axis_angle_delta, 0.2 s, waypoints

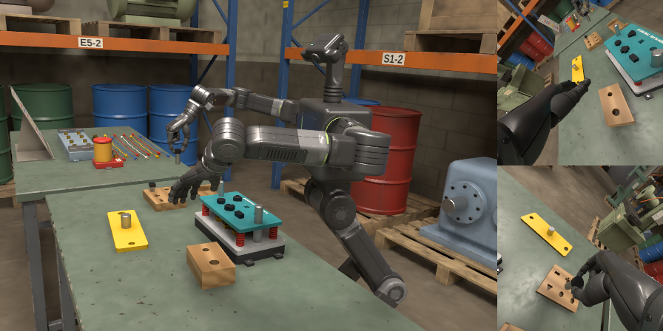R 518 -165 220, 0 -1 -100, 93 36 0, 10, tips 15 29 124, 16 65 125, 6 44 64, -9 41 57, -21 40 52. L 461 430 217, 0 0 -100, -50 87 0, 23, tips 69 -88 86, 31 -122 114, 6 -130 121, -20 -123 115, -44 -104 100. Base. Camera 531 1344 589, -18 -95 -27, -98 17 5

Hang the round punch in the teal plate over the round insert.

right position: -5.5 9.1 2.0; rotation: -0.01 0.00 1.00 3.6; gripper: 0.0; thumb: 0.1 1.4 -0.4; index: 0.2 -1.2 -0.4; middle: 0.0 0.1 -0.1; ring: -0.1 0.2 -0.1; little: 0.0 0.0 0.0
left position: -0.1 0.0 0.0; rotation: 0.50 -0.12 -0.86 0.7; gripper: 2.3; thumb: 0.0 0.0 0.0; index: 0.0 0.0 0.1; ring: 0.0 0.1 0.0; little: 0.0 0.0 0.0
base: 0.0 0.0 -0.1
